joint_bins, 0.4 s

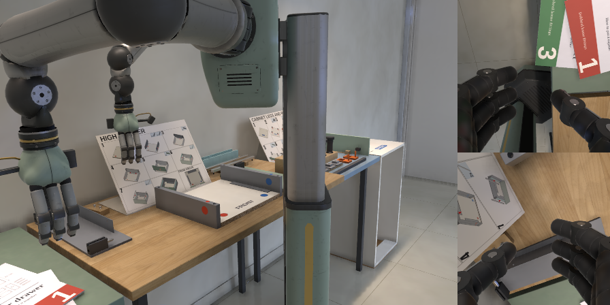R joints 106 31 -123 118 -62 1 50, 445 -149 214, 0 0 -100, -55 84 0, 36, tips 0 -27 145, 23 26 146, 0 26 146, -23 26 146. L joints 104 88 -111 123 -84 -3 -99, 362 442 240, 0 0 -100, 72 -70 0, 34, tips 0 27 145, 23 -25 147, 0 -25 147, -23 -25 146. Torso joints 849. Base. Camera -27 1035 521, 11 -96 -24, -99 -11 -4

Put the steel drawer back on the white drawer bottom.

99 66 136 82 134 125 119 73 128 128 128 128 128 128 128 128 128 128 128 128 128 128 128 129 128 128 129 69 128 128 128 128 128 128 128 128 128 128 128 128 128 128 128 128
